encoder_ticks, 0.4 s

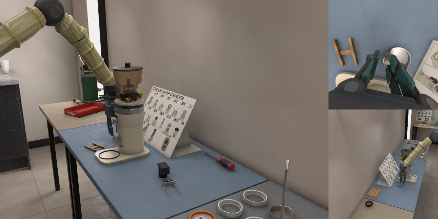R joints 126 -12 16 89 -10 -38 117, 781 43 66, -1 0 -100, 100 1 -1, 27. Torso joints 604. Base. Camera 340 -1403 594, 44 86 -27, 89 -46 -1
3481,1906,2235,3058,1933,1621,3383,27,604,0,0,2048

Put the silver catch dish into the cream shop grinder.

3473,1905,2232,3047,1931,1623,3378,27,605,0,0,2048
